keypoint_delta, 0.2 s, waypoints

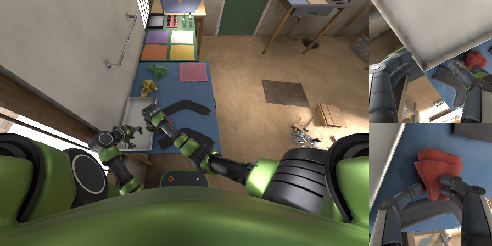R -149 777 353, 32 91 25, 72 -41 56, 33, tips 0 -25 146, 12 25 147, -12 26 146. L -284 693 248, 8 99 13, 51 -15 84, 66, tips 0 42 146, 12 -41 147, -12 -41 147. Base. Head 0 63. Camera 1575, 0 89 45, 100 0 0

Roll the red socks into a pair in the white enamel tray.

R508495507470507475492511492t500494500i500506500m500507500 L500500500498501496503499504t500500500i500501500m500501500 B500500500 E501500
